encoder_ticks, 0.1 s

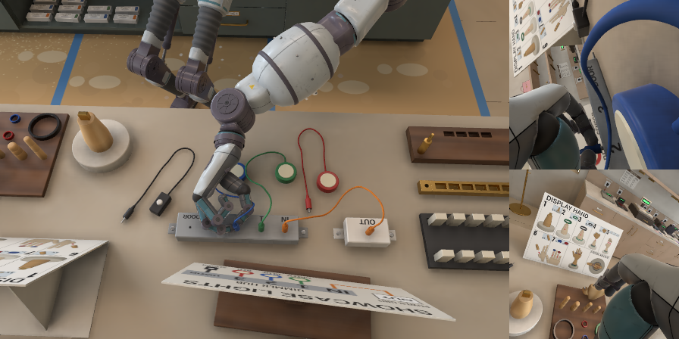R joints 153 26 -81 118 84 -99 91, 595 71 323, 0 0 -100, 100 0 0, 119, tips 21 -14 152, 30 130 154, 6 130 155. L joints -25 93 41 119 -9 -50 29, 733 598 48, 53 79 -31, -84 54 -7, 0, tips 18 -44 133, 28 -68 137, 9 -56 79. Torso joints 270. Camera 975 750 820, -44 -20 -88, -42 91 0
3787,2340,1131,3396,2999,925,3089,119,21,-14,152,30,130,154,6,130,155,1761,3101,2516,3405,1940,1482,2375,0,18,-44,133,28,-68,137,9,-56,79,270

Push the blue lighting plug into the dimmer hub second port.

3787,2340,1131,3394,2999,925,3088,119,21,-14,152,30,130,154,6,130,155,1764,3100,2514,3405,1944,1483,2372,0,24,-45,131,28,-70,133,9,-56,85,270
